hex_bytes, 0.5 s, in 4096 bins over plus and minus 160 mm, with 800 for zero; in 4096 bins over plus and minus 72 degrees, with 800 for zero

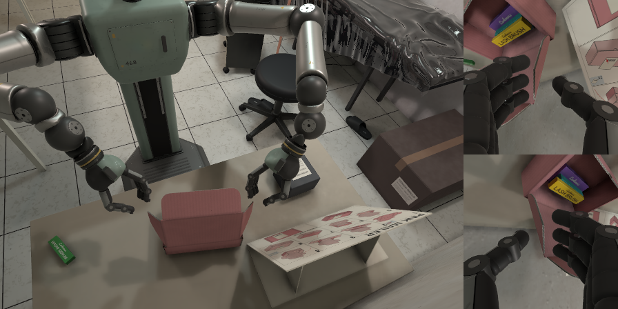R -200 687 326, 55 78 -30, 59 -11 80, 26, tips 0 -23 145, 23 21 146, 0 21 147, -23 21 147. L 132 692 358, -43 77 -47, 79 7 -61, 26, tips 0 22 145, 23 -21 146, 0 -21 146, -23 -20 146. Base. Camera 898, 6 81 58, 100 -7 0

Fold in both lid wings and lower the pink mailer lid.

7B37E187A80C7F97E8CB18008008008008008008008008008008008008027FD7FB800800800CA0800800800800800800800800800800800800800800800
